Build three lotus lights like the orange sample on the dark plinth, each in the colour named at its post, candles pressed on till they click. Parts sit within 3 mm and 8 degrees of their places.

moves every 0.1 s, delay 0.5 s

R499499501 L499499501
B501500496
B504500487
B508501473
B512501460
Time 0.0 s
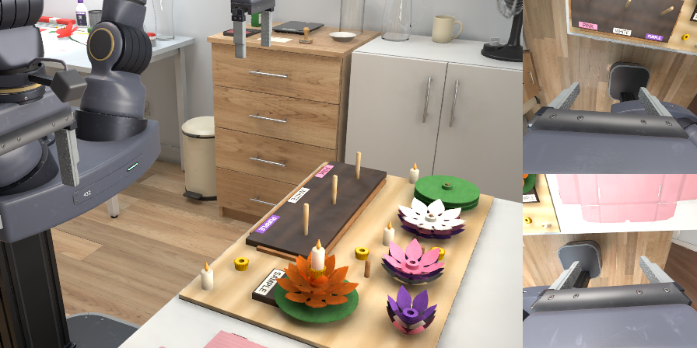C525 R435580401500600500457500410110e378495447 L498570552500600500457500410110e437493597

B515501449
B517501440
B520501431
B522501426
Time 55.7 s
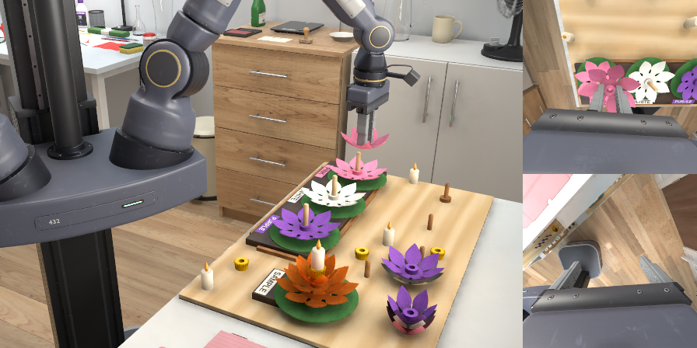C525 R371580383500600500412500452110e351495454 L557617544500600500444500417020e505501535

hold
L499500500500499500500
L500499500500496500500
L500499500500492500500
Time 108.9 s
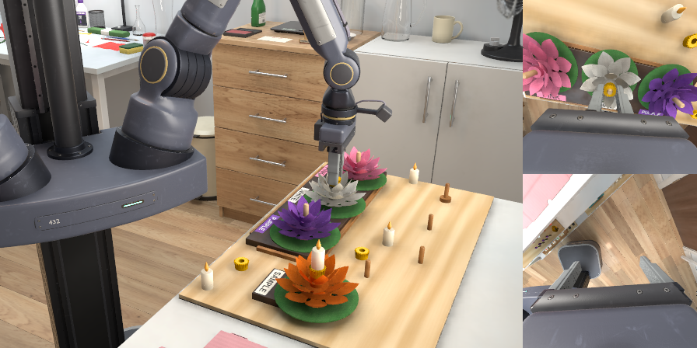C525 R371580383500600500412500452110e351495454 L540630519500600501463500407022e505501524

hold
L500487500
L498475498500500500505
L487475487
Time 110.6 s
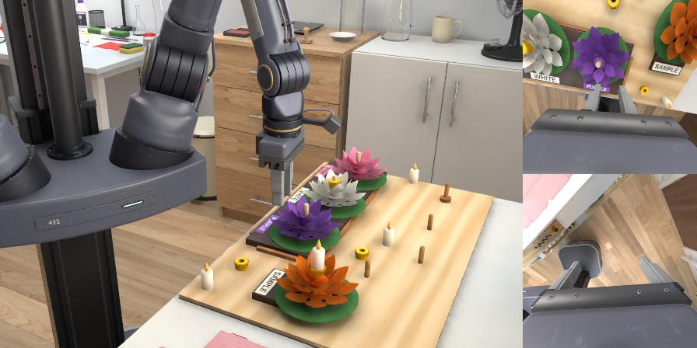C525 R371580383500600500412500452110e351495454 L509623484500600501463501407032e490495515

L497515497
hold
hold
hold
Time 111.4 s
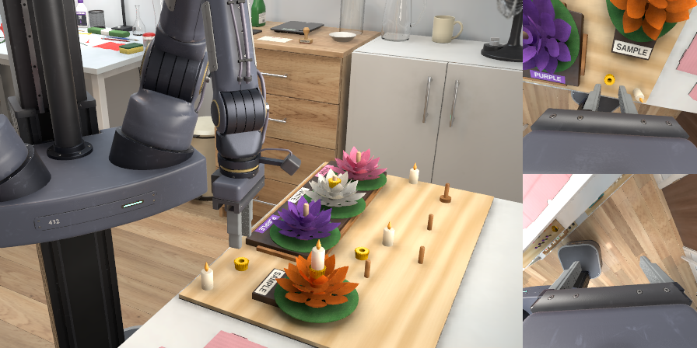C525 R371580383500600500412500452110e351495454 L493632465500600500463500407032e483500491

L501500501
L501500501
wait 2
L500507501
L500515501
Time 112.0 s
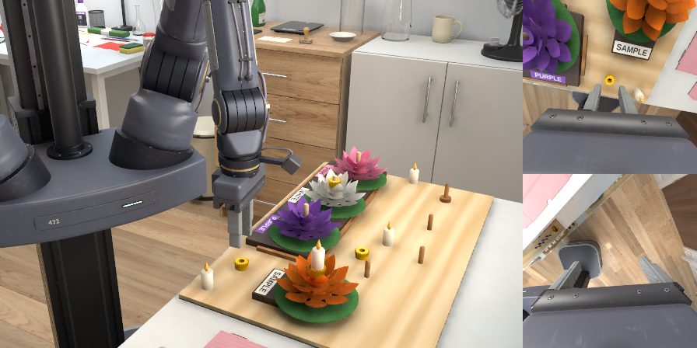C525 R370580383500600500412500452110e351495454 L493632465500600500463500407032e483500492

L500520501
L500521501
L499519501
L500514501
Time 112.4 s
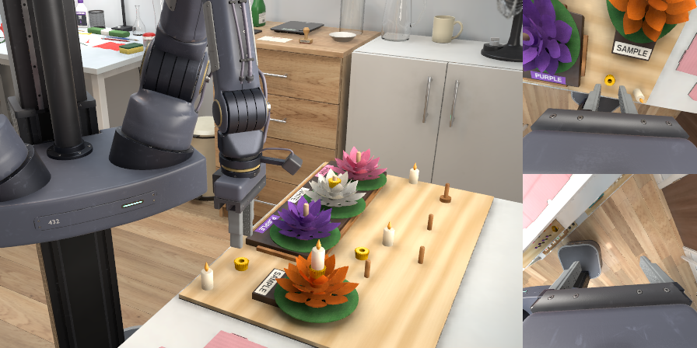C525 R370580383500600500412500452110e351495454 L493632465500600500463500407032e484500491

L500507501
L500502501
hold
L500500501500500500486
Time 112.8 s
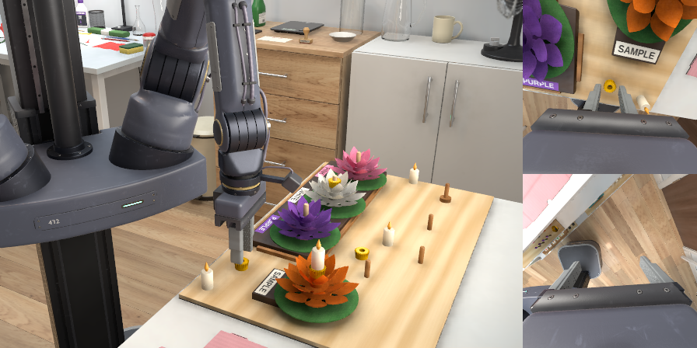C525 R371580383500600500412500452110e351495454 L493641465500600501463500407032e486505484

hold
L500499501
hold
hold
hold
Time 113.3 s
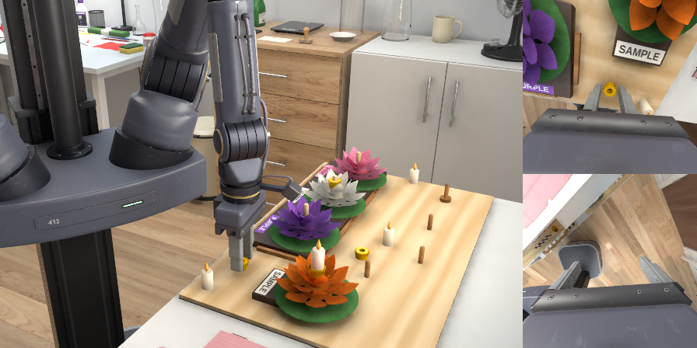C525 R370580383500600500412500452110e351495454 L493644465500600500463500407032e487508480

L501490502500500500495
L503479503
L509469508
L517465515
L525470521
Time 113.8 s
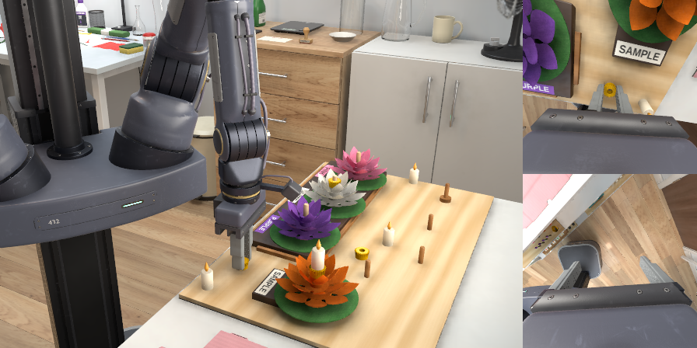C525 R370580383500600500412500452110e351495454 L493644465500600500463500407022e487508480

L532477526
L536482529
L538484530
L536485529
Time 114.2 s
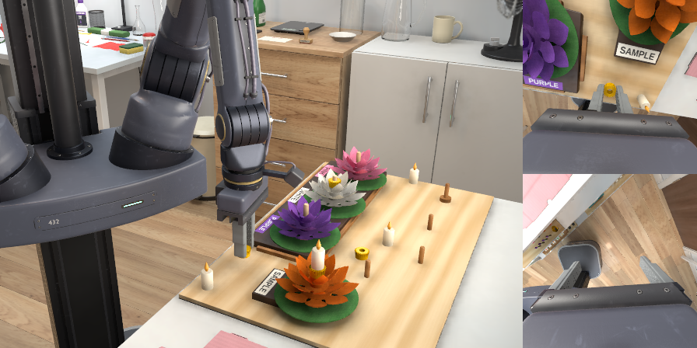C525 R370580383500600500412500452110e351495454 L495636467500600500463500407021e486502489

L533487527
L524497520
L514507512
L506507505
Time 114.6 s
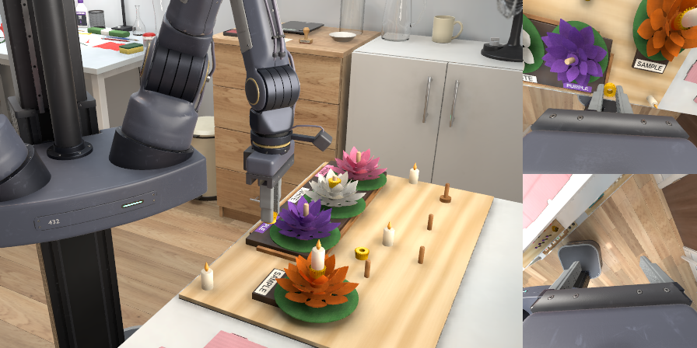C525 R371580383500600500412500452110e351495454 L508625477499600500463500407021e490496507

hold
hold
L499500501
hold
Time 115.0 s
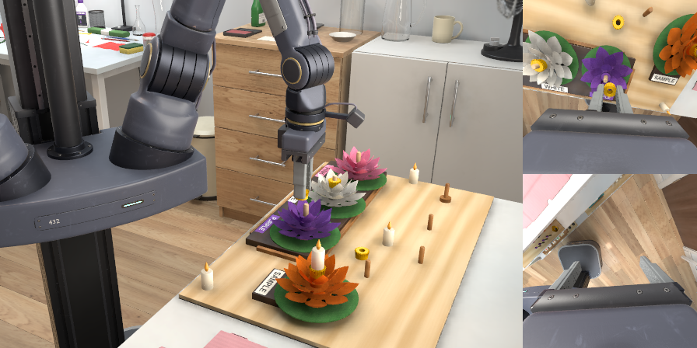C525 R371580383500600500412500452110e351495454 L522621488499600500463500407021e494496516

L499501500
L500502500
L500504501
L500506501
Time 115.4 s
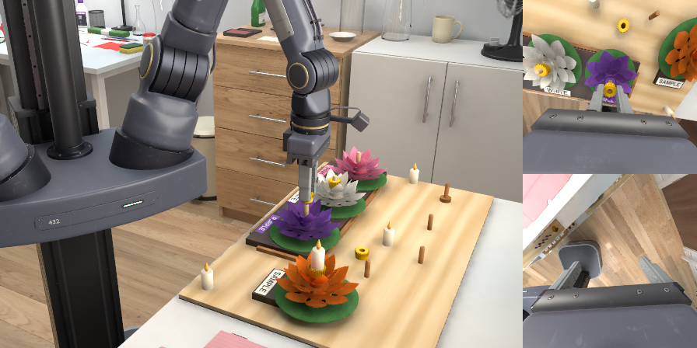C525 R371580383500600500412500452110e351495454 L523623489500600501463500407021e495496516

L499508501
L500510501
L500512501
L500512501500500500510
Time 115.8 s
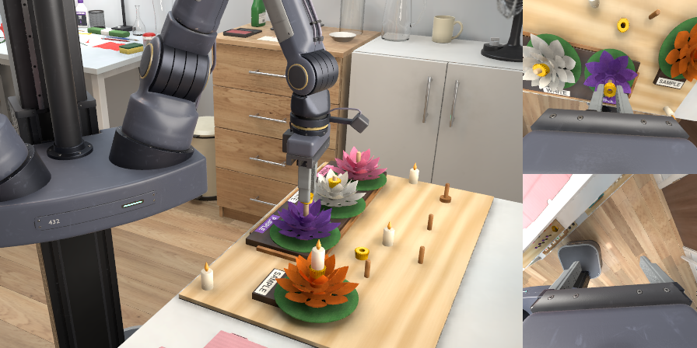C525 R371580383500600500412500452110e351495454 L523623488500600501463500407021e495497515

L499508501500500500506
hold
hold
L500500501
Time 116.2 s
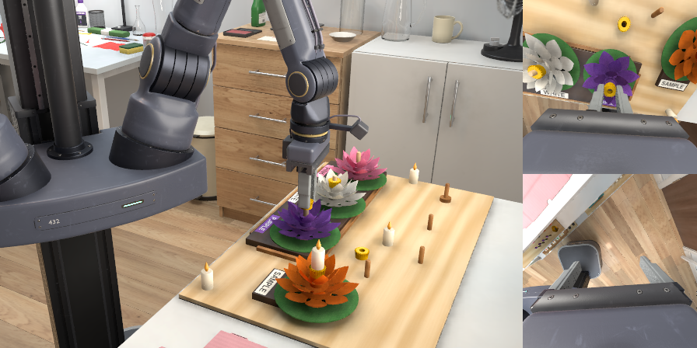C525 R371580383500600500412500452110e351495454 L523627488500600501463500407021e497498512

hold
hold
hold
L500488500
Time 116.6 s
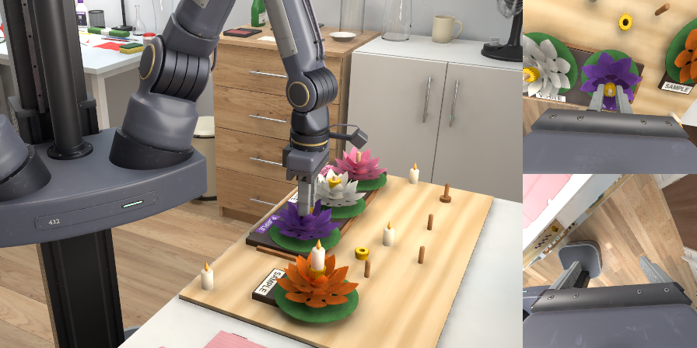C525 R371580383500600500412500452110e351495454 L523630489499600501463500407025e499500509

L502478499499500500505
L513474493
L525477486
L536490479
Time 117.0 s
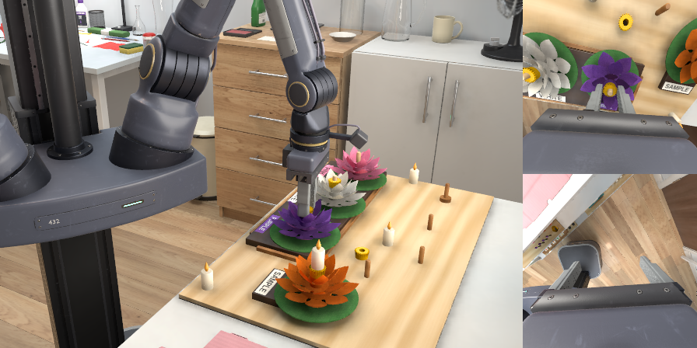C525 R371580383500600500412500452110e351495454 L523630489499600501463500407027e499500509

L541505476
L541516477
L535520480500500499500
L523522488
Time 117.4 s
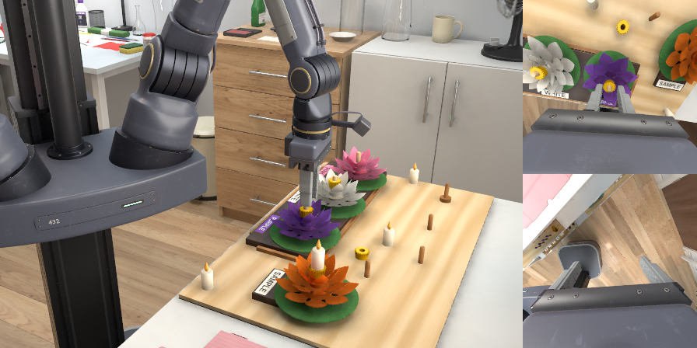C525 R370580383500600500412500452110e351495454 L525623487500600500463500407027e496497515

L510522495
L503514499
hold
hold
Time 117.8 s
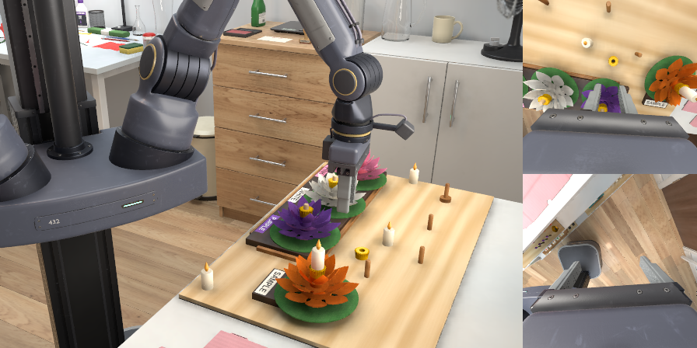C525 R371580383500600500412500452110e351495454 L541623477499600500463500407032e503503506

hold
hold
hold
L498499501
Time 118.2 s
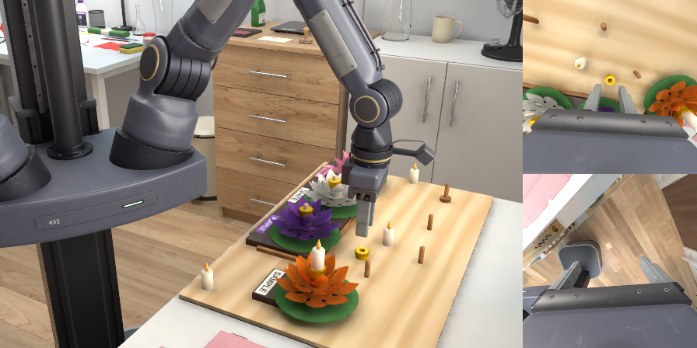C525 R371580383500600500412500452110e351495454 L548632474500600500463500407032e509510499

hold
hold
hold
L500507501
L500515501
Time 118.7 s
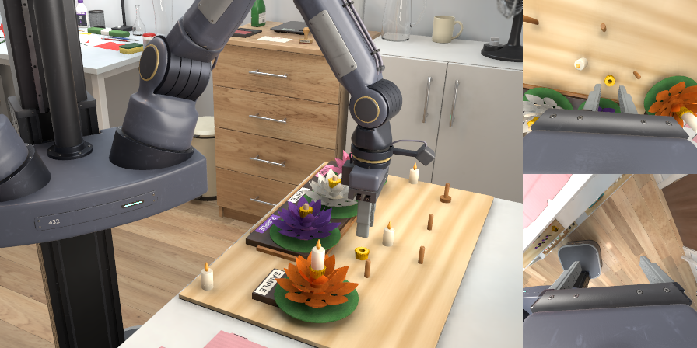C525 R371580383500600500412500452110e351495454 L547632474500600500463500407032e509510500

L500521501
L499521500
L499519501
L499513501
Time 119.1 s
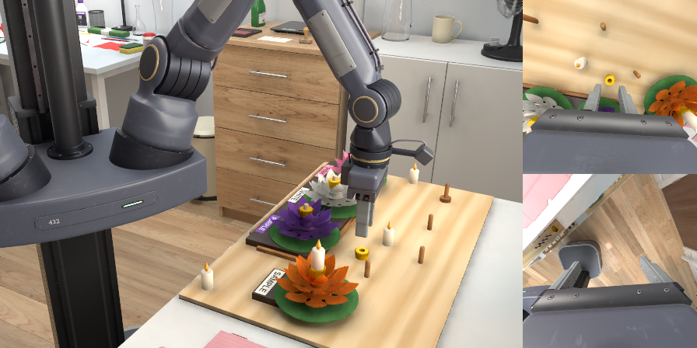C525 R371580383500600500412500452110e351495454 L547633474500600500463500407032e509510499

L500507501
hold
hold
L499499501500500500486
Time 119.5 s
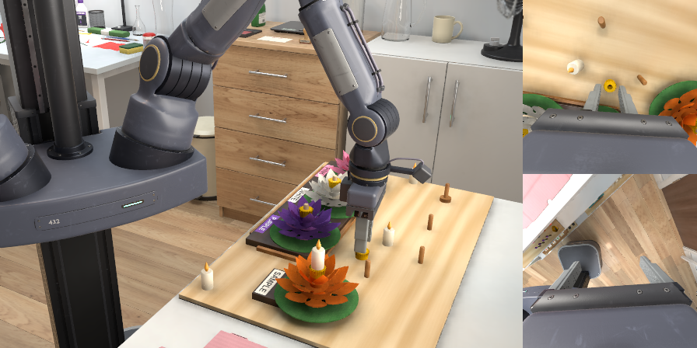C525 R371580383500600500412500452110e351495454 L547641474500600500463500407032e513514496

hold
hold
hold
hold
hold
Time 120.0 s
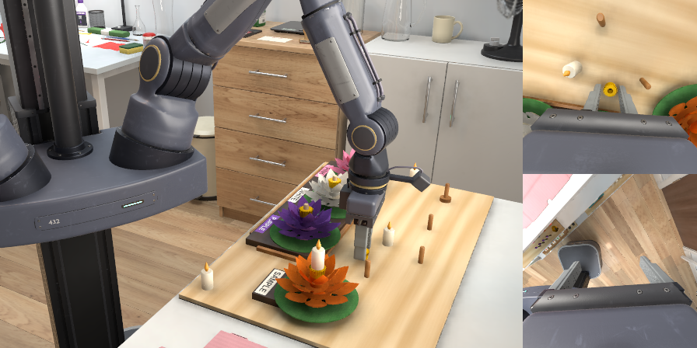C525 R371580383500600500412500452110e351495454 L547644474500600500463500407032e514517495

L500488502500500500496
L500475505
L501465515
L503462527
L504469539
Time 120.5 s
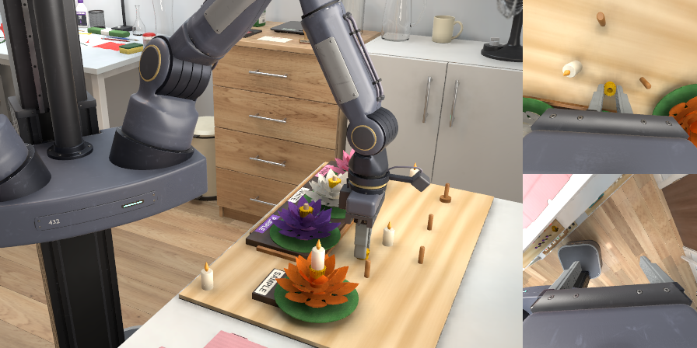C525 R371580383500600500412500452110e351495454 L547644474500600500463500407021e514517495

L506480549
L506487554
L506489555
L506490556
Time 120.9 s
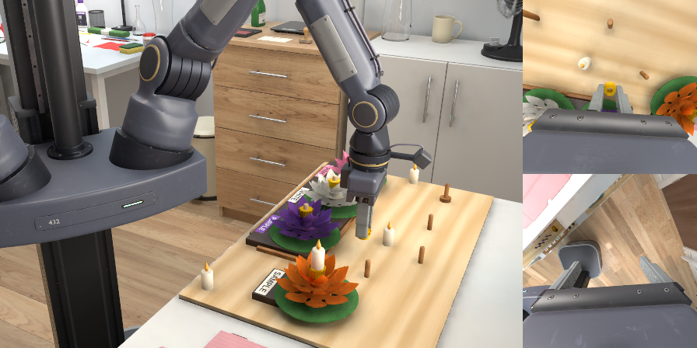C525 R371580383500600500412500452110e351495454 L548633478500600500463500407021e511511500

L506490556
L506490554
L506490554
L507490554
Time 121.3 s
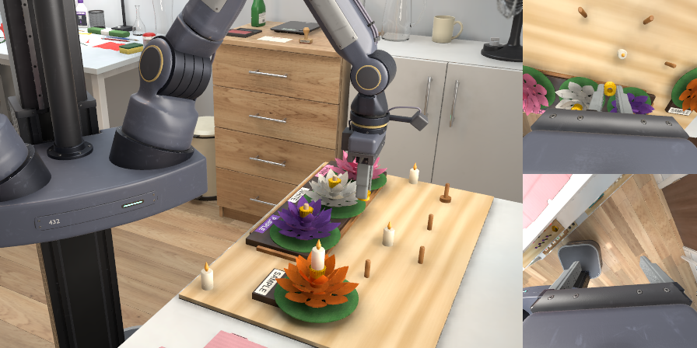C525 R371580383500600500412500452110e351495454 L550624498500600500463500407021e507504515

L506491555
L506494554
L505500549
L503510533
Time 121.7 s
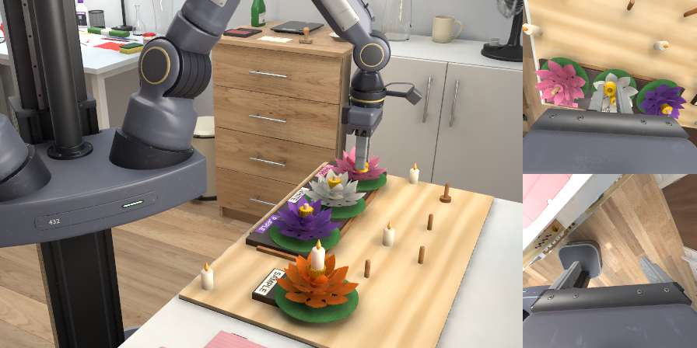C525 R371580383500600500412500452110e351495454 L553620522500600500463500407021e505501526

L501518516
L500514505
hold
L499499501
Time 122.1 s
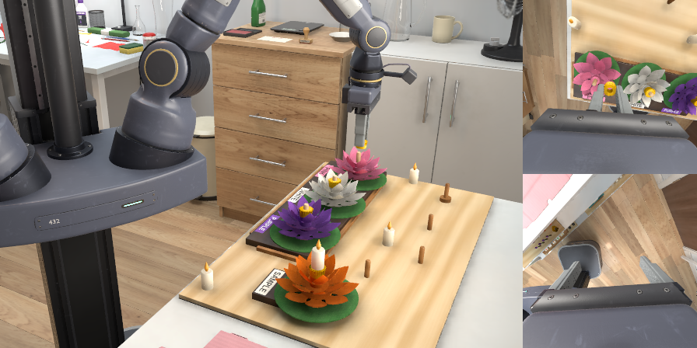C525 R371580383500600500412500452110e351495454 L556617544500600500463500407021e504501533

hold
hold
L499500500
L499502500
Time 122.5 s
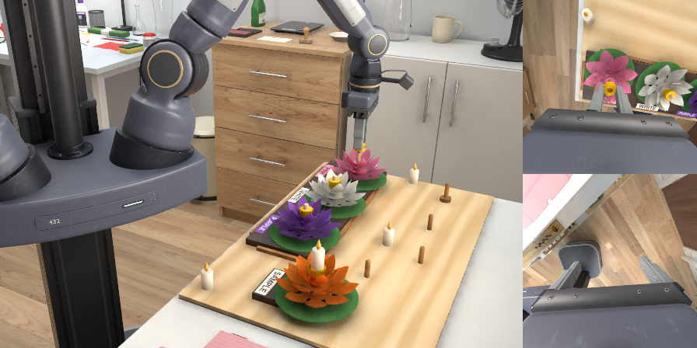C525 R371580383500600500412500452110e351495454 L557623551500600500463500407021e509504534

L499504501
L498505501
L498508501
L499510500
L500512500
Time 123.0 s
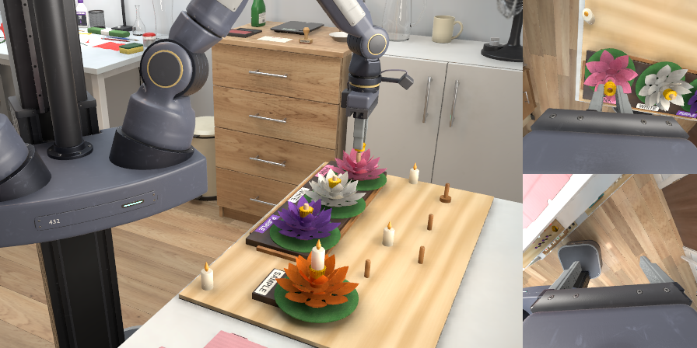C525 R371580383500600500412500452110e351495454 L557623551500600500463500407021e509504534

L499512500500500500510
L499508501500500500506
hold
hold
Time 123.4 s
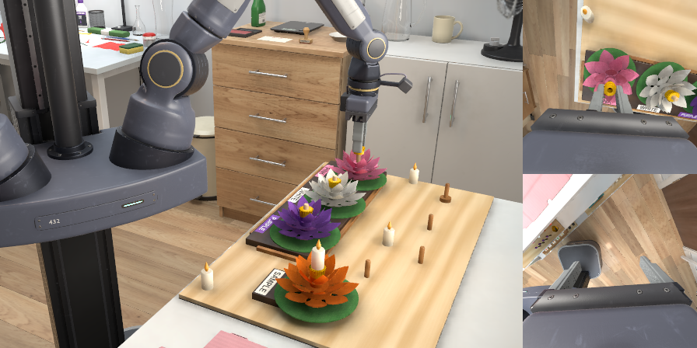C525 R371580383500600500412500452110e351495454 L556625551500600500463500407021e511505534

hold
hold
hold
hold
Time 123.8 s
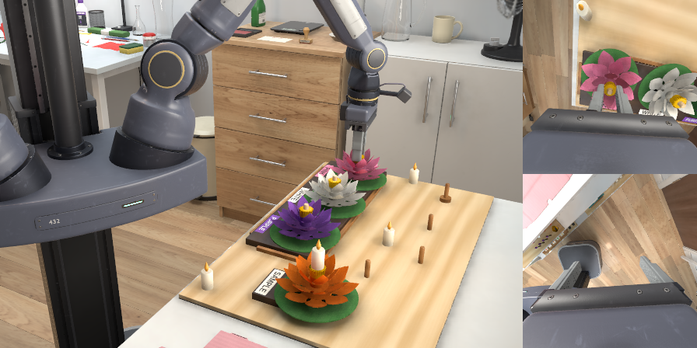C525 R371580383500600500412500452110e351495454 L557630551499600500463500407021e514508534

L500487501
L503476501500500500504
L518473501
L535479501
L548492502
L553505503
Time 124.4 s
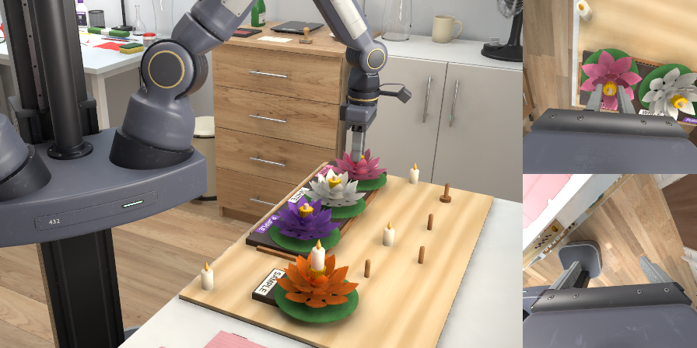C525 R371580383500600500412500452110e351495454 L557630551500600500463500407027e514508534

L551515502
L547519502
L530522502
L515523501
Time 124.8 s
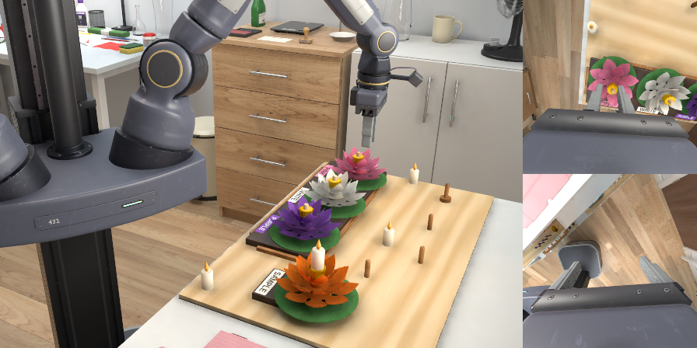C525 R371580383500600500412500452110e351495454 L567620551500600501463500407031e515509533

L504514501
hold
hold
hold
